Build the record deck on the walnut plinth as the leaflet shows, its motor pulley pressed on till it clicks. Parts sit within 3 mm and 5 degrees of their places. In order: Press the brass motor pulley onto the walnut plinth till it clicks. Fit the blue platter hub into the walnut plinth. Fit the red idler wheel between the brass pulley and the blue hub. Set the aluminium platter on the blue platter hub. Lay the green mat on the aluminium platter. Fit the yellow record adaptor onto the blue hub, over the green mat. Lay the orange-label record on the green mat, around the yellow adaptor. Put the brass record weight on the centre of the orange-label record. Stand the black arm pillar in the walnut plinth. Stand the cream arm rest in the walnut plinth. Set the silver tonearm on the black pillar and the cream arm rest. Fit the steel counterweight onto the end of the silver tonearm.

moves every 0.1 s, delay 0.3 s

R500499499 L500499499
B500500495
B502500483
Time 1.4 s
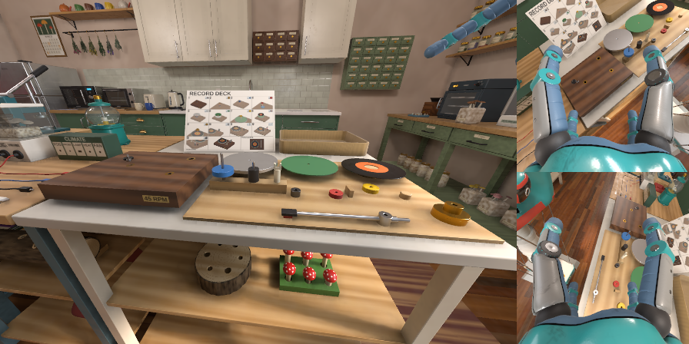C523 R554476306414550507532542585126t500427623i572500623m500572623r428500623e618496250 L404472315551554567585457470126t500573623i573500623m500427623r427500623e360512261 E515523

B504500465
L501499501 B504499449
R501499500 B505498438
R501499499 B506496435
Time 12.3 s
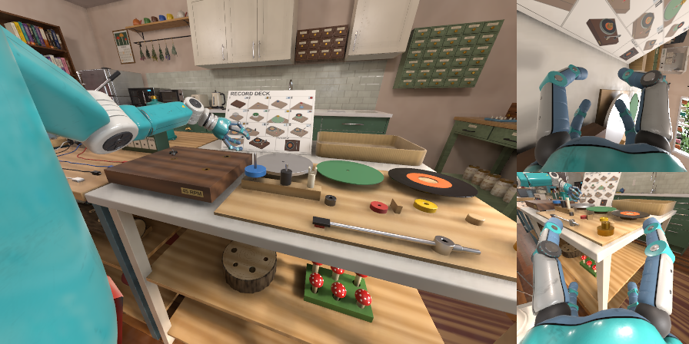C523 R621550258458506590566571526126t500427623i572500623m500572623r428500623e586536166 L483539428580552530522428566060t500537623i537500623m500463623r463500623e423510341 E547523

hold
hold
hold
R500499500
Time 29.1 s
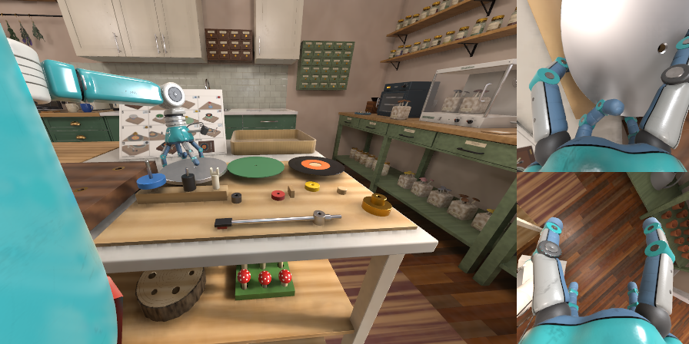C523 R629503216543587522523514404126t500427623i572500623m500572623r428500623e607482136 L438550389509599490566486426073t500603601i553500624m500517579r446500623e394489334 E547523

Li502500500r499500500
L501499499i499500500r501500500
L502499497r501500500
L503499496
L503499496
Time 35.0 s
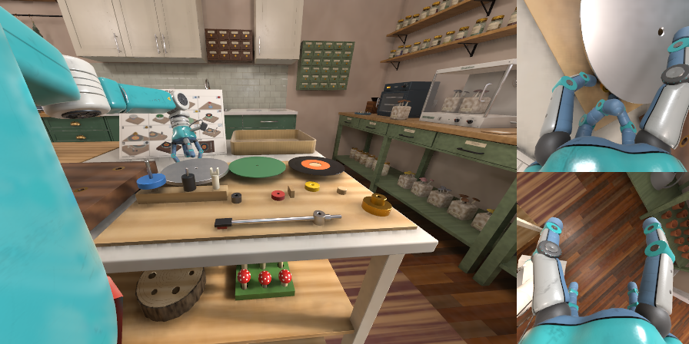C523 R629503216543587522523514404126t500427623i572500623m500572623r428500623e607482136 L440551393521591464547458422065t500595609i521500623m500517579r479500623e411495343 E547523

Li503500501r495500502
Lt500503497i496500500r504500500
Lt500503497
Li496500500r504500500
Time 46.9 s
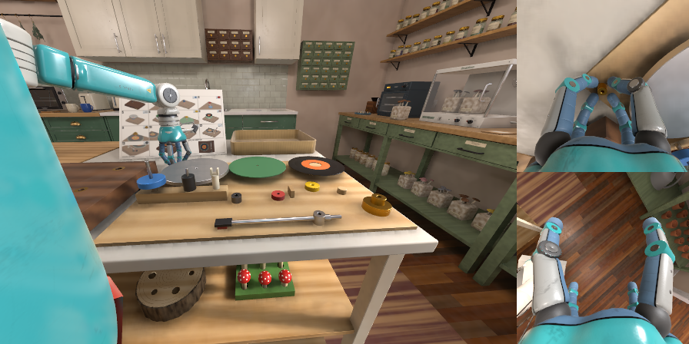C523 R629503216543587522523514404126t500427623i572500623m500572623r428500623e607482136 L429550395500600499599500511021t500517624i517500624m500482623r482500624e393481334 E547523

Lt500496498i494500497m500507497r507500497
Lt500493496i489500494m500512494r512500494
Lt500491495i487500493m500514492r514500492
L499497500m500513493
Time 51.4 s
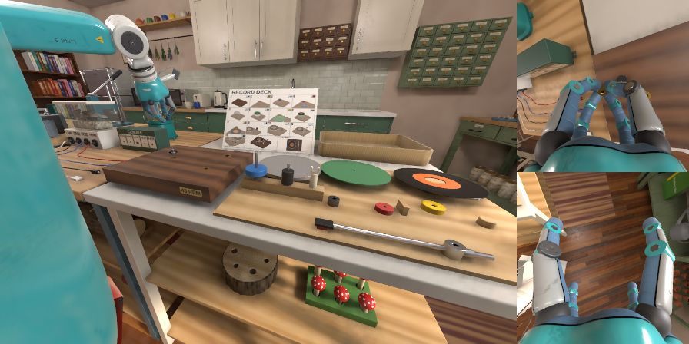C523 R629502216543587522523514404126t500427623i572500623m500572623r428500623e608482137 L424512400494584554599500511009t500511623i512500623m500489623r490500623e377473319 E547523

Lm502513493
Lm502513493
Lm502513493
Lm502513493
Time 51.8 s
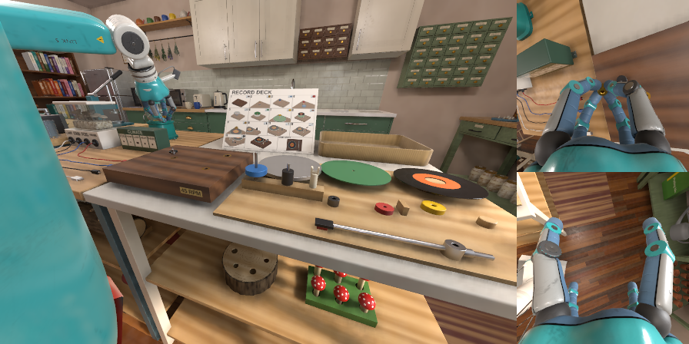C523 R629502216543587522523514404126t500427623i572500623m500572623r428500623e608482136 L424512400493584554599501511009t500511623i512500623m500489623r490500623e377473319 E547523

Lm502513493 B500500500
Lm502513493e501511502
Re500500500 Lm502513493e502523502
L500499499m502513493e504528504
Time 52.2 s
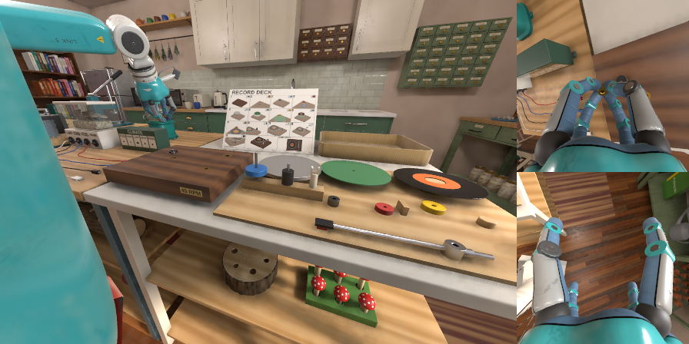C523 R629502216543587523523514404126t500427623i572500623m500572623r428500623e608482137 L424512400494584554599500511009t500511623i512500623m500489623r490500623e377473319 E547523

Lm502513493e505529503
L501499500m502513493e506528503
Lm502513493e508526504
Lm502513493e510528504
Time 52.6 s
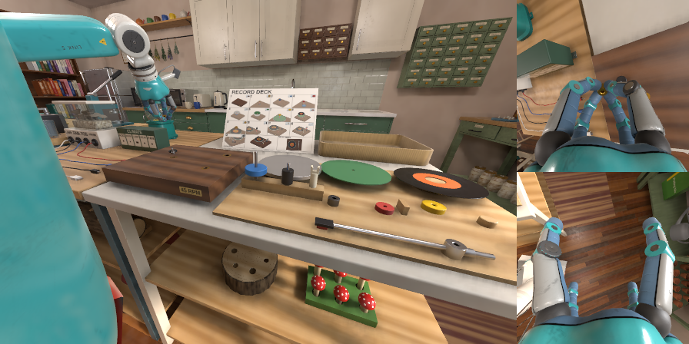C523 R629502216543587522523514404126t500427623i572500623m500572623r428500623e608481137 L424511400493584554599500512009t500511623i512500623m500489623r490500623e378480320 E547523

Lm502513493e508520503
L500499500m502513493
Lm502513493
Lm502513493
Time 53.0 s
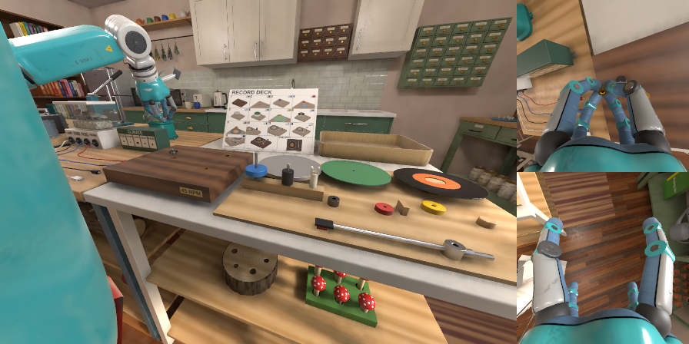C523 R629502216543587522523514404126t500427623i572500623m500572623r428500623e608482136 L424512400493584553599500512009t500511623i512500623m500489623r490500623e382495322 E547523

Lm502513493
Lm502513493
L500500499499501500500m502513493
L500502499497502500500m502513493
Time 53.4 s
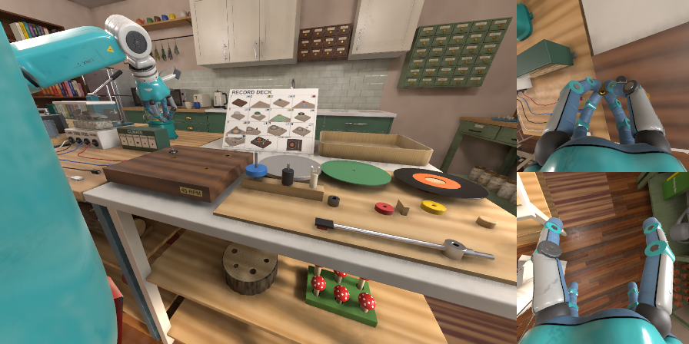C523 R629502216543587522523514404126t500427623i572500623m500572623r428500623e608482136 L424512400493584553599501512009t500511623i512500623m500489623r490500623e382495322 E547523

L499505500495504501500m502513493
L499507500493505502500m502513493
L499509500491506502500m502513493
L498511500489508502500m502513493
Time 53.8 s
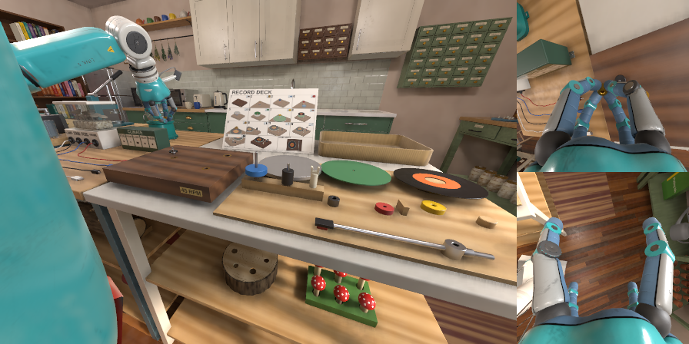C523 R629502216543587522523514404126t500427623i572500623m500572623r428500623e608482136 L424514400494586550600502508009t500511623i512500623m500489623r490500623e383494322 E547523

L497514499487510502500m502513493
L498515500487510502500m502513493r511500495
L499515500487510501500m502513493
L499513500486510500500m502513493
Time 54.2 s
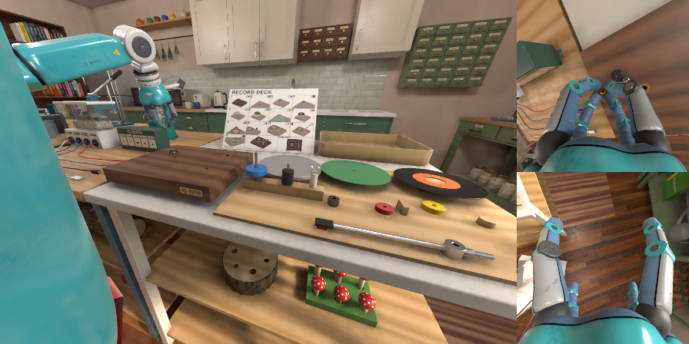C523 R629502216543587522523514404126t500427623i572500623m500572623r428500623e608482136 L423519400496593536600506496009t500511623i512500623m500489623r490500623e384491325 E547523

L498512500486509500500i487500493m502513493r511500494
L498511500487508499500m502513493
L499509500488507499500m502513493
L500508500490506499500m502513493
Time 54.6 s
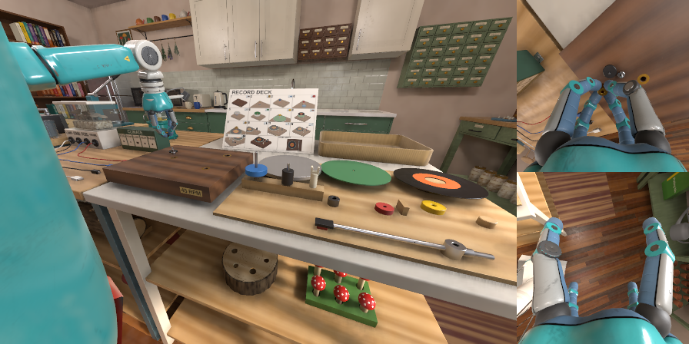C523 R629502216543587522523514404126t500427623i572500623m500572623r428500623e608482136 L423525399498598518598505482009t500511623i512500623m500489623r489500623e387489328 E547523

L500508500494505499500m502513493
L499509500m502513493
L500506499499501500500m502513493
Lm502513493r512500494
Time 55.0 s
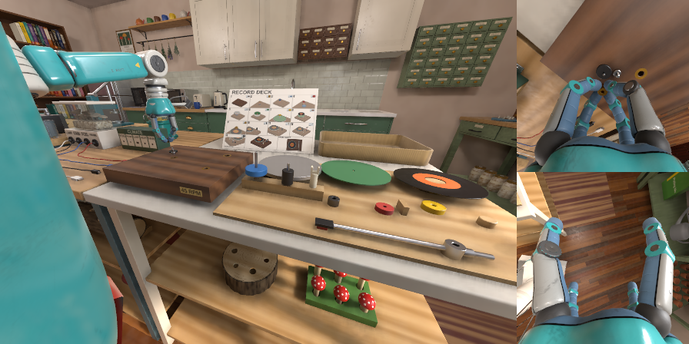C523 R629502216543587522523514404126t500427623i572500623m500572623r428500623e608482136 L422530399500600501596500471009t500511623i512500623m500489623r489500623e393488333 E547523

L500499500m502513493
Lm502513493
Lm502513493
L501499500m502513493
L503500501m502513493
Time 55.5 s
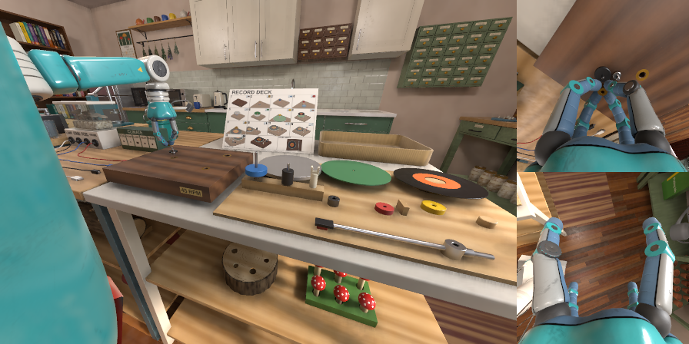C523 R629502216543587522523514404126t500427623i572500623m500572623r428500623e608482136 L422532399500600500595500470009t500511623i512500623m500489623r489500623e393489333 E547523

L504501502499500500500m502513493
L504501502m502513493r512500493
L503501501m502513493
L501501500m502513493
L500501500m502513493
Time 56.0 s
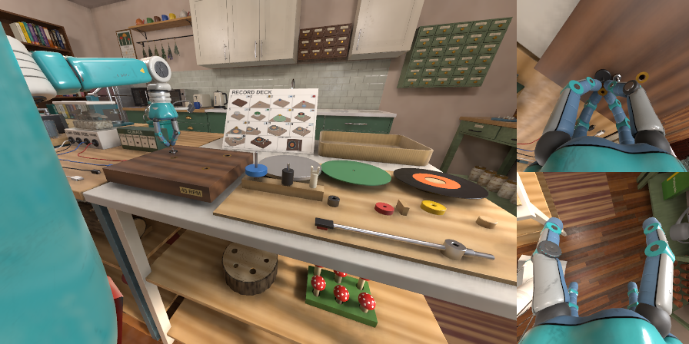C523 R629502216543587522523514404126t500427623i572500623m500572623r428500623e608482136 L423533400500600500596500470009t500511623i512500623m500489623r489500623e394489334 E547523

L500502500m502513493
L500502500m502513493
L499503500m502513493
L499504500m502513493
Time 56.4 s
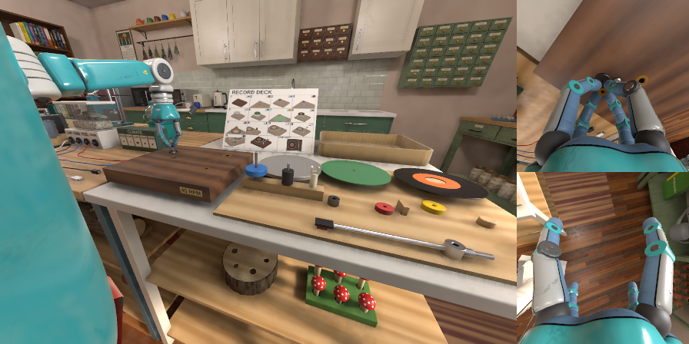C523 R629502216543587522523514404126t500427623i572500623m500572623r428500623e608482136 L424534400500600499596500470009t500511623i512500623m500489623r490500623e395490335 E547523

L499504499m502513493
L499503500m502513493
Lm502513493
Lm502513493
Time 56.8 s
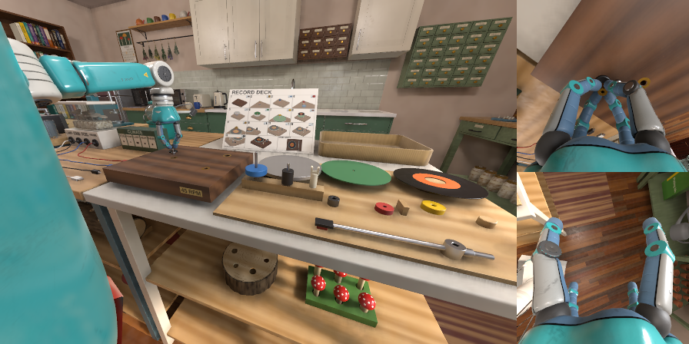C523 R629502216543587522523514404126t500427623i572500623m500572623r428500623e608482136 L424536400500600499595500470009t500511623i512500623m500489623r490500623e395491335 E547523

Li488500493m502513493
Lt501491495i487500492m502514492r513500493
L500501499t501482488i475500482m502526481r526500482
L500503499t501473478i464500467m502537465r537500465
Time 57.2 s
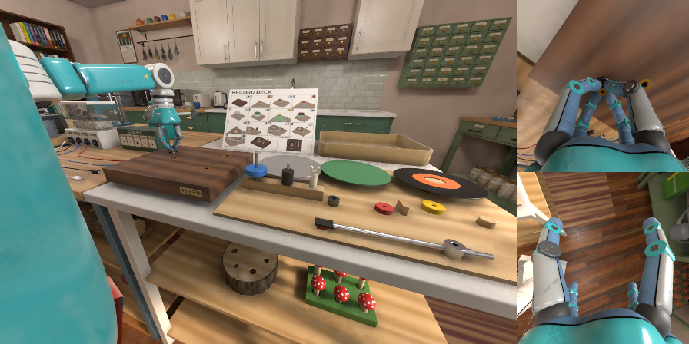C523 R629502216543587522523514404126t500427623i572500623m500572623r428500623e608482136 L424537400500600499596500470009t500511623i512500623m500489623r489500623e395491335 E547523

L500504500t501471475i462500462m501539460r539500460
L500506500m501539460r539500460
L500507500t501472476i462500463m501539461
L499509499t501472477m501539461
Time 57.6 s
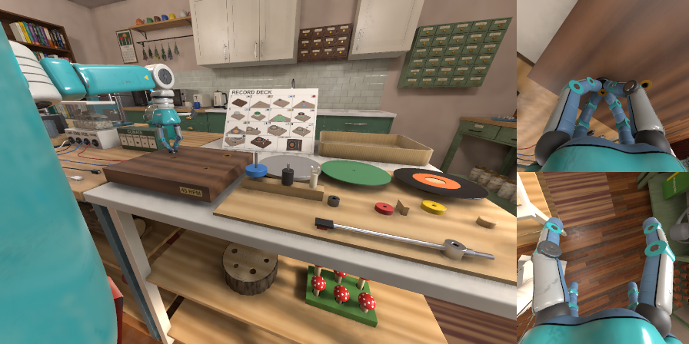C523 R629502216543587522523514404126t500427623i572500623m500572623r428500623e608482136 L424537400500600500596500470008t500510622i511500622m500490622r490500622e395491335 E547523

L499511499t501472477m501539461
L500513500t501472477m501539461
L499514500
hold
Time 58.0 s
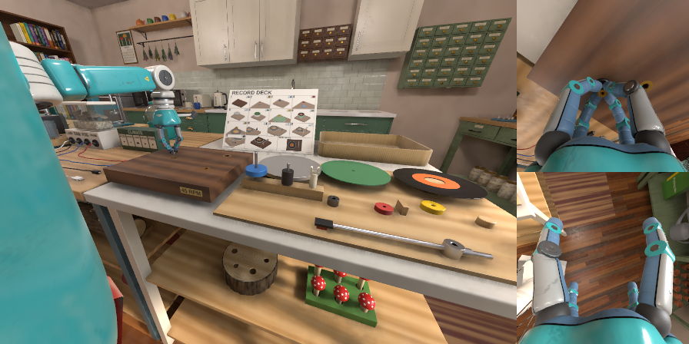C523 R629502216543587523523514404126t500427623i572500623m500572623r428500623e608482137 L424538401500600500595500470007t500510621i511500621m500490622r491500622e395492335 E547523

L499510500
L499505500
L499502500e500504498
L499498500
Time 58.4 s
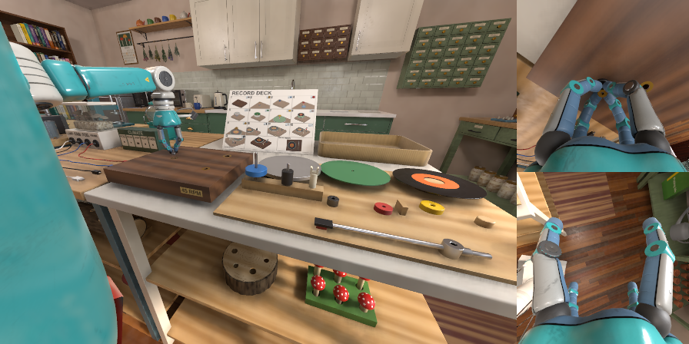C523 R629502216543587523523514404126t500427623i572500623m500572623r428500623e608482137 L424538401500600500595500470007t500510621i511500621m500490621r491500622e395492335 E547523

L499497500
L499496500
L499495500
hold
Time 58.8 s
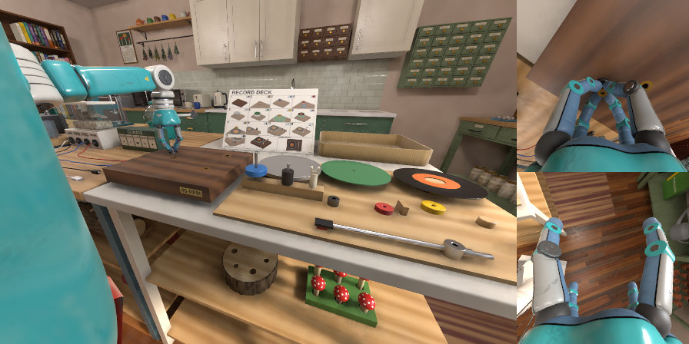C523 R629502216543587522523514404126t500427623i572500623m500572623r428500623e608482136 L424538400500600499595500470007t500510622i511500621m500490622r491500622e395492335 E547523

hold
Lt500480486i471500478m500529478r529500477
L499494500t500495497i492500496m500508496r508500496
L499492500t500501500i501500500m500499500r499500500
L500490500t500502500i502500500m500498500r498500500
L500484499t500502499i502500499m500497499r498500499
L502480498502500500500t500504499i505500499m500495499r495500499
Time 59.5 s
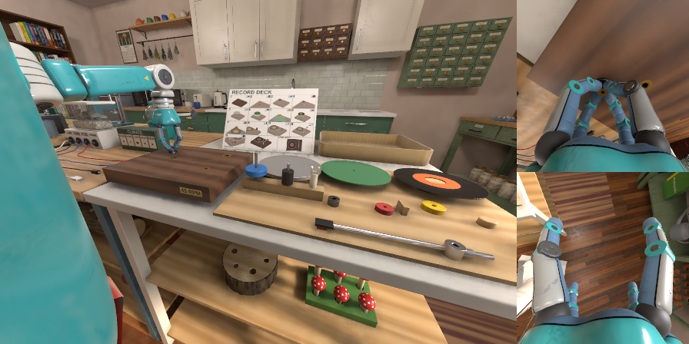C523 R629502216543587522523514404126t500427623i572500623m500572623r428500623e608482136 L424537400500600499596500470009t500512622i512500622m500489622r489500623e395492334 E547523

L508476495505500500500t500514501i514500501m500486501r485500501
L517473491509500501500t500522501i522500501m500478501r477500501
L529474486513500501500t500526501i528500502m500473502r472500501e488487492
L539479482515500500500t500523500i525500501m500475501r475500500e490490493
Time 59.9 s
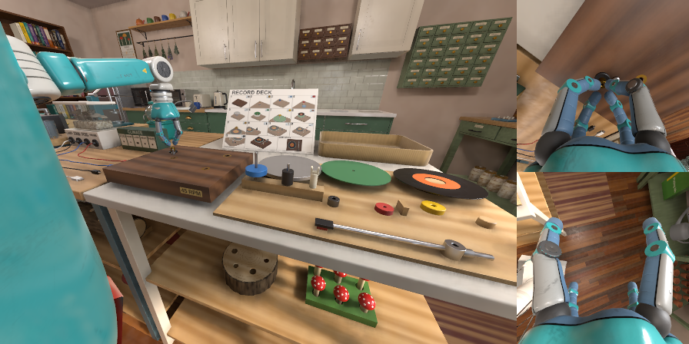C523 R629502216543587522523514404126t500427623i572500623m500572623r428500623e608482136 L425530400500600502596500470018t500516622i515500621m500485621r485500622e394488334 E547523

L544484480515501498500m500483500
L546488479515501497500
L546489477515501495500
L545490475513501494500t500501500
